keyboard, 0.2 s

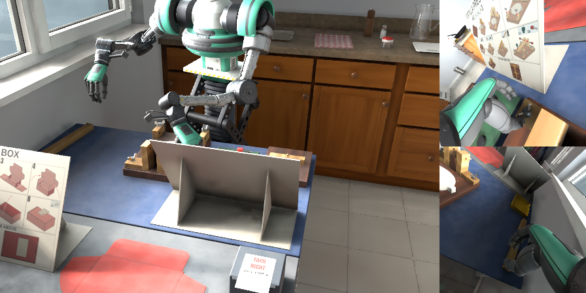R -498 636 1657, 0 100 0, -32 0 -95, 28, tips 15 25 125, 24 68 125, 6 68 125, -10 41 66, -21 39 60. L -110 720 1252, 0 100 0, -69 0 72, 46, tips 18 -13 125, 24 -74 125, 6 -75 126, -10 -40 66, -21 -39 60. Base. Camera 1542, 0 46 89, 100 0 0

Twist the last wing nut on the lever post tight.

L> d4 s3 x4 thumb -1 -1 0
